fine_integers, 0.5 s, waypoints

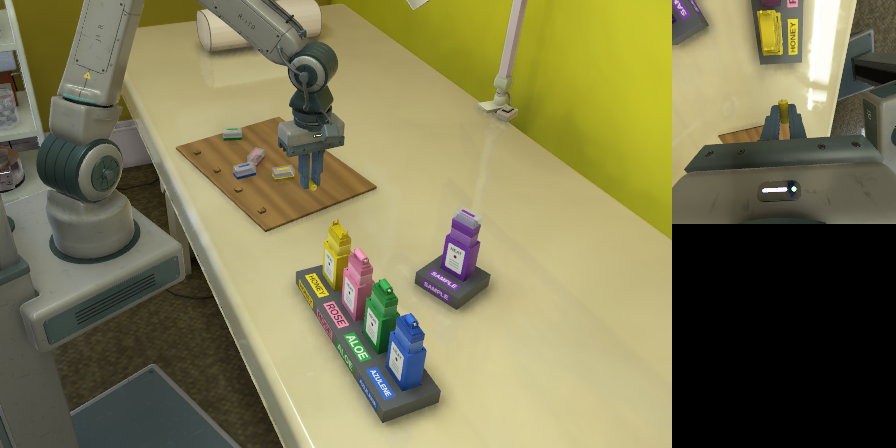R 374 -259 203, 0 0 -100, -95 31 0, 12. Base. Camera -377 -1025 886, 59 55 -59, 70 -71 4
37380,-25921,20305,-18415,25435,4,1186,0,0,0

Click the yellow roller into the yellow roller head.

35654,-35604,19987,-18021,25689,-114,785,-3,1,-2
